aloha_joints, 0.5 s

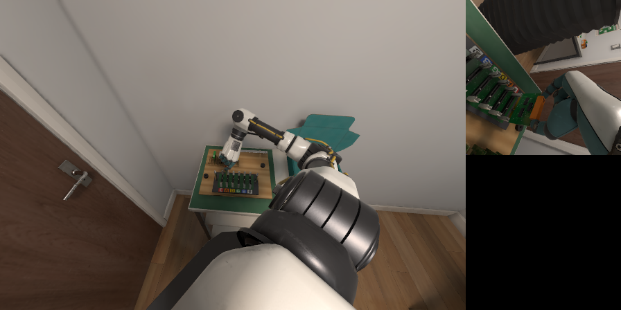R joints 3 58 101 99 -93 -123, 368 -370 172, 39 22 -90, -60 80 -7, 27, tips 15 18 124, 15 76 126, 6 45 63, -10 43 56, -22 41 51. Torso joints 456. Base. Head -47 49. Camera 43 -63 753, 44 -48 -76, -74 -68 0
[0.054, 1.005, 1.761, 1.729, -1.632, -2.142, 0.28, 0.015, 0.018, 0.124, 0.015, 0.076, 0.126, 0.006, 0.045, 0.063, -0.010, 0.043, 0.056, -0.022, 0.041, 0.051, 0.456, 0.000, 0.000, 0.000, -0.827, 0.862]

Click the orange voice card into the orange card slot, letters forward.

[0.045, 0.938, 1.632, 1.754, -1.666, -2.300, 0.12, 0.016, 0.033, 0.121, 0.016, 0.061, 0.122, 0.006, 0.045, 0.062, -0.010, 0.043, 0.056, -0.021, 0.041, 0.051, 0.456, 0.000, 0.000, 0.000, -0.827, 0.861]
